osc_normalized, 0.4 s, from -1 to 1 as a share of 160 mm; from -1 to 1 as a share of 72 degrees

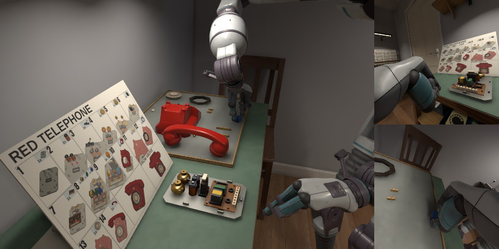R 371 -373 43, -5 -3 -100, -89 -45 6, 22, tips 21 29 153, 22 88 155, 9 55 93. L 579 148 46, 61 -37 -70, -79 -24 -57, 0, tips 29 -54 100, 26 -59 153, 8 -54 93. Base. Camera 924 523 503, -31 -84 -44, -94 34 1

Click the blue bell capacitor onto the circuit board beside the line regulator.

[-0.002, 0.000, -0.034, 0.000, 0.000, 0.000, 0.63, 0.000, 0.000, 0.000, 0.000, 0.000, 0.000, 0.000, 0.000, 0.000, 0.000, 0.000, 0.000, 0.000, 0.000, 0.000, 1.00, 0.000, 0.000, 0.000, 0.000, 0.000, 0.000, 0.000, 0.000, 0.000, 0.000, 0.000, 0.000]
